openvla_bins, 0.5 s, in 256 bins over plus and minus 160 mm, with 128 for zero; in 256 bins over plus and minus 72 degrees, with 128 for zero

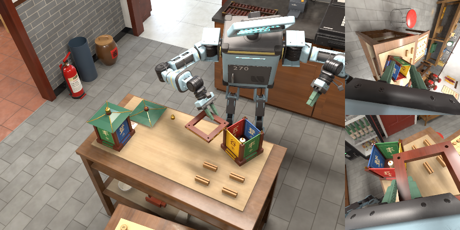R 229 5 1865, 52 83 20, -70 55 -45, 29. L 703 -60 1729, -45 87 21, -58 -11 -81, 40. Base. Camera 1609, -9 -69 -72

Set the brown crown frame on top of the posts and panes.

216 119 107 129 136 136 0 128 128 128 128 128 128 92 128 128 128
